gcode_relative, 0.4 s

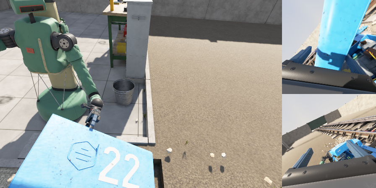R 685 -22 1160, 40 91 -7, 89 -41 -19, 110. L 807 579 648, 100 -1 -2, -2 -52 -86, 110. Camera 1386 832 1394, -78 4 -62, 0 100 7

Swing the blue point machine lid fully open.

T1 G91 G1 X-0.1 Y0.4 Z-0.1
T2 G91 G1 X5.8 Y67.3 Z65.4 A-12.2 B0.1 C-0.2 S110.0
